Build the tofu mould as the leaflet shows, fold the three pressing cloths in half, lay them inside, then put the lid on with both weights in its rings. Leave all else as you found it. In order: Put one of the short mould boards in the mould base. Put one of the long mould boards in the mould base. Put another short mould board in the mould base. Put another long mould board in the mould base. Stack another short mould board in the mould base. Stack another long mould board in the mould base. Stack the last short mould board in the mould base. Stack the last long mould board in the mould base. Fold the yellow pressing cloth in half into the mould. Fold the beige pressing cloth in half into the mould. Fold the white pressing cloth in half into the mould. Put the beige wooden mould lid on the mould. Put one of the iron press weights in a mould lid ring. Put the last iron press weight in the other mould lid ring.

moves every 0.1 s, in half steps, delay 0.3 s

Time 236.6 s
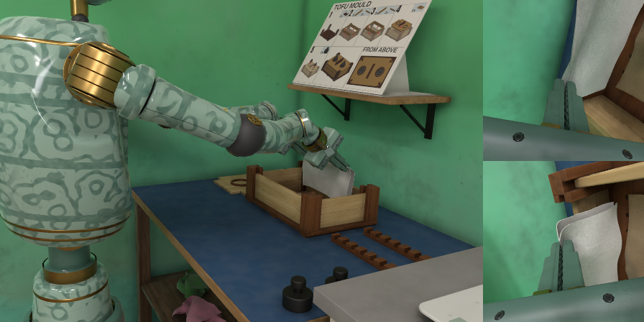C514 R579583575572561533444579474002e501547496 L557583622571561535445579473002e445551606

hold
hold
hold
R498506499 L498504499
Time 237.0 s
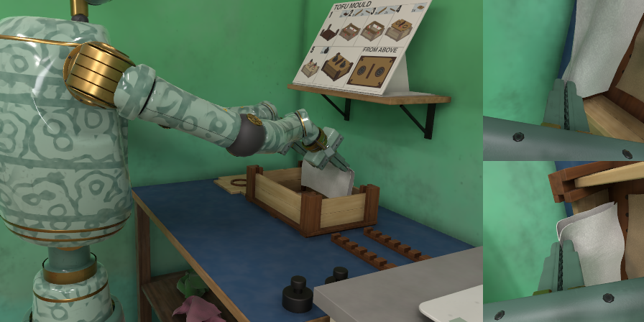C514 R579583575572561533444579474002e501547496 L557583622571561535445579473002e445551606

R496514498 L496512498500502500500
R495524497499500502500 L496524498499502502500
R493528497 L495528497
R489532495497500505500 L491530496497500505500
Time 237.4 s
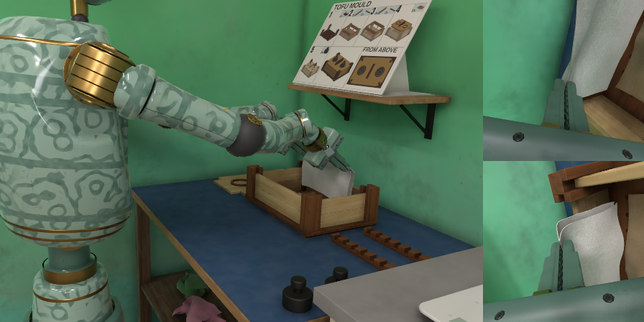C514 R579584575572561533444579474002e500547496 L556584622571561535445579473002e445552606

R486532493496500509500 L486530491497500507500
R480528490494500513500 L479528488495500511500
R475524488491500514500 L473526487493500514500
R473524487492500516500 L472524489492500516500
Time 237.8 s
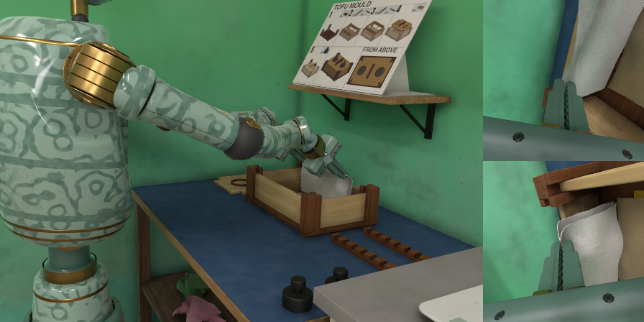C514 R578590574570563533443578474002e499549496 L555589622570563534443578472002e444553606

R471524486492500516500 L472524489492500516500
R472524484492500516500 L471524486492500516500
R471524486493500514500 L471524486492500516500
R471524486493500514500 L471524486492500516500
